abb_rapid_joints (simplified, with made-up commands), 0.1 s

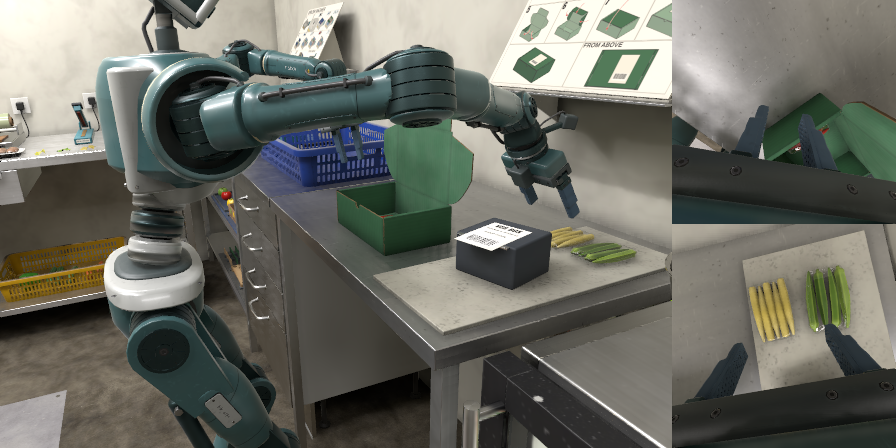R joints 102 44 -114 78 -96 50 -144, 653 -291 104, 52 3 -85, 5 -100 0, 88. L joints 111 50 -109 113 -82 70 -75, 449 170 137, 16 -17 -97, 67 -70 23, 35. Torso joints 429. Base. Camera -61 -1003 402, 34 88 -33, 92 -38 -4
T_ROB_R: MoveAbsJ [102.3,43.7,-114.4,77.8,-95.9,49.7,-143.6], v10, fine, tool0;
T_ROB_R: g_MoveTo 88.3;
T_ROB_L: MoveAbsJ [110.9,50.0,-108.7,113.5,-82.2,69.7,-74.8], v10, fine, tool0;
T_ROB_L: g_MoveTo 35.5;
Set_torso [428.6];
Set_base [0.0,0.0,0.0];

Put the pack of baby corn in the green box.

T_ROB_R: MoveAbsJ [96.5,33.1,-111.9,61.1,-94.4,46.9,-145.9], v800, fine, tool0;
T_ROB_L: MoveAbsJ [110.9,50.0,-108.6,113.4,-82.0,69.8,-75.0], v10, fine, tool0;
Set_base [-0.2,0.1,0.0];
